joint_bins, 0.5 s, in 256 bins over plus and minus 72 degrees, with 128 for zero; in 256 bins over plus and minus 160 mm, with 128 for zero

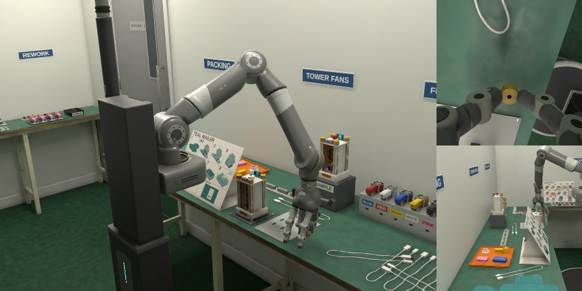R joints 8 57 -40 112 53 42 69, 427 -322 76, 0 0 -100, -99 -16 0, 16, tips 0 -21 175, 30 95 176, 0 19 178, -30 96 176. Torso joints 865. Base. Camera -709 -1259 881, 59 75 -31, 78 -63 -4

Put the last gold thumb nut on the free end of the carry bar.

120 107 135 140 107 120 91 3 128 128 128 128 128 128 128 128 128 128 128 128 128 128 128 128
